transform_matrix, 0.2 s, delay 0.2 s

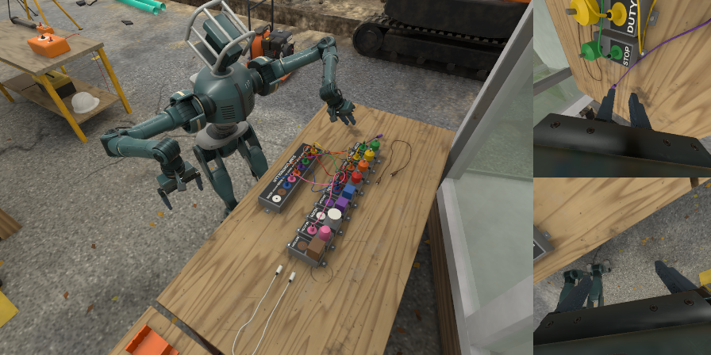R 399 -442 234, 0 0 -100, 0 -100 0, 110. L 476 366 161, 34 48 -81, -88 -14 -45, 25. Base. Camera 1065 -608 988, -53 42 -74, 65 75 -4
right matrix: 1.000 0.000 0.000 0.399 0.000 -1.000 0.001 -0.442 0.000 -0.001 -1.000 0.234; gripper: 0.110
left matrix: 0.330 -0.882 0.337 0.476 -0.865 -0.139 0.482 0.366 -0.378 -0.451 -0.809 0.161; gripper: 0.025
base: 0.000 0.000 0.000

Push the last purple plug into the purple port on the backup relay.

right matrix: 1.000 0.000 0.000 0.399 0.000 -1.000 0.000 -0.442 0.000 0.000 -1.000 0.235
left matrix: -0.027 -0.951 0.308 0.493 -0.764 0.218 0.608 0.447 -0.645 -0.219 -0.732 0.122
